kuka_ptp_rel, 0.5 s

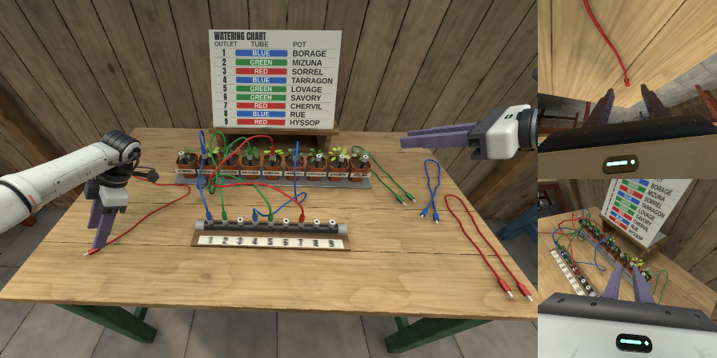R joints 40 98 -45 110 123 -32 -35, 515 -379 285, 70 45 -56, 54 -84 0, 24. L joints 72 27 -87 50 -120 106 144, 518 393 60, -30 51 -81, -86 -51 0, 62. Torso joints 405. Base. Head -8 45. Camera 150 -11 576, 70 -9 -71, -14 -99 0

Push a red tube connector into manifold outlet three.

R: PTP_REL {A1 0.01, A2 -0.02, A3 -0.06, A4 -0.09, A5 0.12, A6 -0.01, A7 -0.16}
L: PTP_REL {A1 -3.26, A2 2.08, A3 -0.66, A4 -0.03, A5 -0.79, A6 -4.11, A7 -0.21}
L: GRIP(27.1)
